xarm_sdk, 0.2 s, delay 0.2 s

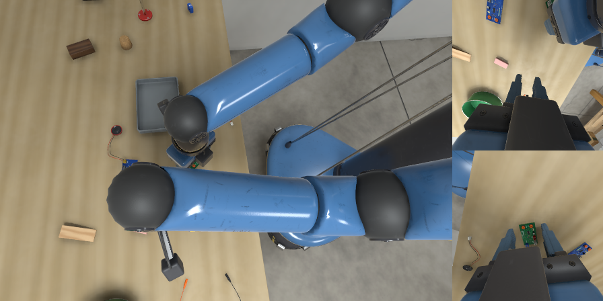R 545 96 27, 0 0 -100, 63 78 0, 56. L 577 234 113, 0 0 -100, -98 -18 0, 26. Camera 502 280 650, -5 -32 -95, -100 -4 7
right.set_servo_cartesian([545.1, 95.8, 27.2, 179.9, -0.1, 140.8])
right.set_gripper_position(506)
left.set_servo_cartesian([577.1, 234.4, 113.2, 179.7, -0.1, -79.9])
left.set_gripper_position(233)

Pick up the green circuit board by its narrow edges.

right.set_servo_cartesian([544.7, 95.6, 17.0, 180.0, -0.1, 140.8])
left.set_servo_cartesian([577.2, 234.5, 113.1, 179.7, -0.1, -79.9])
